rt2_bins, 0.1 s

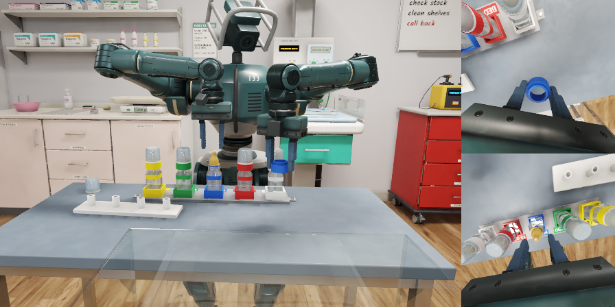R 362 -60 166, 0 0 -100, 0 -100 0, 39. L 513 122 147, -1 1 -100, 50 86 0, 44. Base. Camera 1306 36 354, -97 -4 -22, -5 100 1

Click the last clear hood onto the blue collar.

0 125 108 131 128 128 126 125 122 121 131 128 128 146 176 128 128 128
